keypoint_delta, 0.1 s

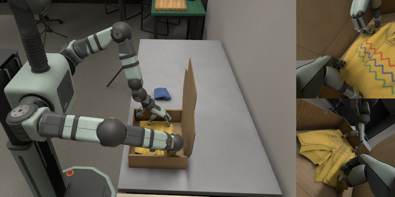R 88 894 748, -1 100 7, 4 -7 100, 12, tips 13 27 104, 18 51 105, 3 52 105, -10 52 102. L 53 893 905, -1 100 0, -100 -1 4, 81, tips 12 10 103, 18 -88 104, 3 -89 106, -11 -89 102. Base. Camera 1702, 0 63 78, 100 0 0

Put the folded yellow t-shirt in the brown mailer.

R500481500500500493501499506t500495500i501504499m501504500r500504500 L500482500500499500500500499t500502500i500498500m500498499r500498499 B500500500
